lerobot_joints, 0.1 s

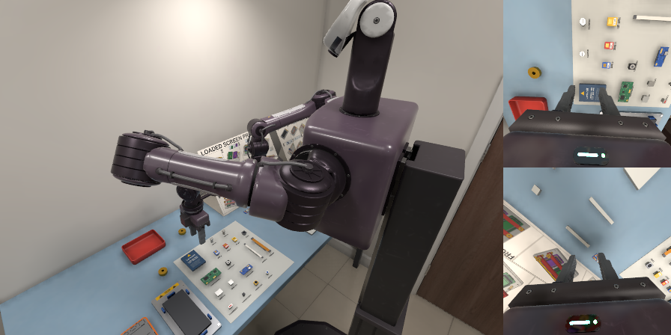R joints 78 48 -97 99 -75 -10 101, 458 -217 90, 0 -1 -100, -63 78 0, 42. L joints 100 25 -128 95 -56 6 -123, 479 136 89, 0 0 -100, -98 21 0, 45. Torso joints 845. Base. Camera -73 579 774, 50 -70 -51, -82 -58 -1
{"right_j1.pos": 78.4, "right_j2.pos": 47.6, "right_j3.pos": -97.4, "right_j4.pos": 98.8, "right_j5.pos": -75.5, "right_j6.pos": -10.4, "right_j7.pos": 101.4, "right_grip.pos": 38, "left_j1.pos": 100.3, "left_j2.pos": 25.1, "left_j3.pos": -128.1, "left_j4.pos": 95.3, "left_j5.pos": -55.7, "left_j6.pos": 6.0, "left_j7.pos": -123.0, "left_grip.pos": 41, "t1.pos": 844.8, "forward.pos": 0.0, "left.pos": 0.0, "turn_left.pos": 0.0}

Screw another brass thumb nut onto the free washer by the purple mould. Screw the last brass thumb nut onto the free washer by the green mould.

{"right_j1.pos": 78.4, "right_j2.pos": 47.8, "right_j3.pos": -97.4, "right_j4.pos": 98.9, "right_j5.pos": -75.4, "right_j6.pos": -10.4, "right_j7.pos": 101.2, "right_grip.pos": 38, "left_j1.pos": 100.3, "left_j2.pos": 24.9, "left_j3.pos": -128.0, "left_j4.pos": 95.3, "left_j5.pos": -55.8, "left_j6.pos": 6.0, "left_j7.pos": -122.9, "left_grip.pos": 41, "t1.pos": 844.8, "forward.pos": 19.2, "left.pos": 44.4, "turn_left.pos": 1.2}
